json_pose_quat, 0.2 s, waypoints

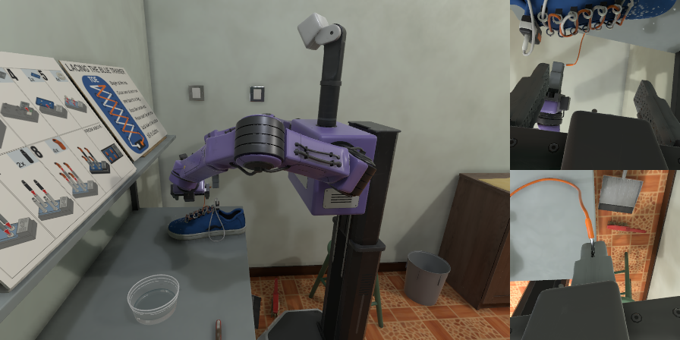R 429 -308 109, 0 0 -100, 12 -99 0, 2. L 501 -41 176, 3 -77 -64, 100 4 0, 94. Base. Camera 379 862 567, -11 -94 -31, -99 10 2
{"right": {"position": [0.429, -0.308, 0.109], "rotation": [0.002, 0.998, 0.061, 0.001], "gripper": 0.002}, "left": {"position": [0.501, -0.041, 0.176], "rotation": [0.307, 0.629, 0.652, -0.292], "gripper": 0.094}, "base": [0.000, 0.000, 0.000]}

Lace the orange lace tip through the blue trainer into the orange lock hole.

{"right": {"position": [0.397, -0.299, 0.086], "rotation": [0.001, 0.994, -0.113, 0.000], "gripper": 0.000}}
